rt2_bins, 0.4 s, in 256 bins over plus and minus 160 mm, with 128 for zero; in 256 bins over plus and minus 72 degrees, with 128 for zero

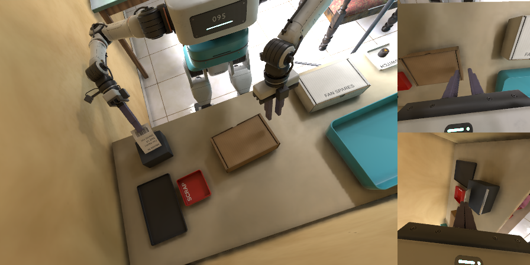R 397 -405 154, 79 31 -52, -51 -12 -85, 0. L 492 94 150, 21 4 -98, -19 98 0, 27. Base. Camera 774 -130 846, -39 -7 -92, 23 96 -17

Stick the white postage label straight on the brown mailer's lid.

0 155 190 144 128 129 162 255 128 128 128 128 128 128 202 128 128 128
